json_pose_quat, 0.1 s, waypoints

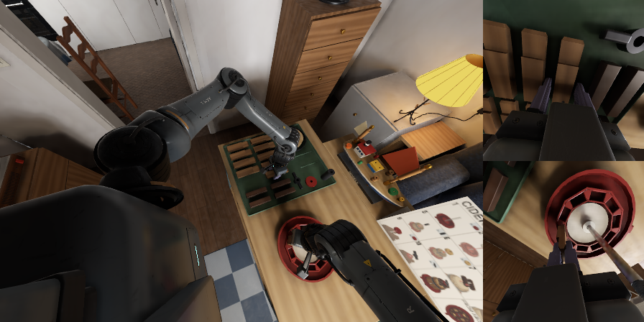R 379 -11 149, 0 0 -100, 81 -59 -1, 11. L 447 311 26, 0 0 -100, 2 -100 0, 47. Base. Camera 180 59 824, 14 42 -90, 95 -32 0
{"right": {"position": [0.379, -0.011, 0.149], "rotation": [0.003, -0.891, -0.455, 0.001], "gripper": 0.011}, "left": {"position": [0.447, 0.311, 0.026], "rotation": [0.000, -1.000, -0.012, 0.000], "gripper": 0.047}, "base": [0.000, 0.000, 0.000]}

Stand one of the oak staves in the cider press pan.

{"right": {"position": [0.379, -0.011, 0.145], "rotation": [0.001, -0.890, -0.455, 0.004], "gripper": 0.000}, "left": {"position": [0.447, 0.311, 0.023], "rotation": [0.000, -1.000, -0.012, -0.001]}}
